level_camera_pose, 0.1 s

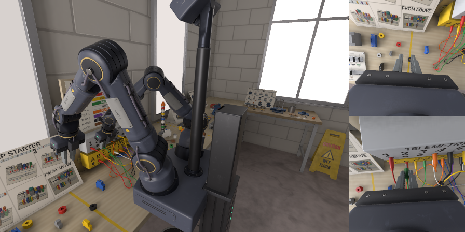R -398 499 886, -37 90 22, 51 0 86, 11. L -430 417 625, -22 97 13, 51 0 86, 20. Base. Camera 679, 1 32 95, 100 -4 0
R401625471463590522551500586011 L392604406478597513551500586020 B500500500

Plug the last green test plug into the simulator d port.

R400625472463590522551500586000 L393604406
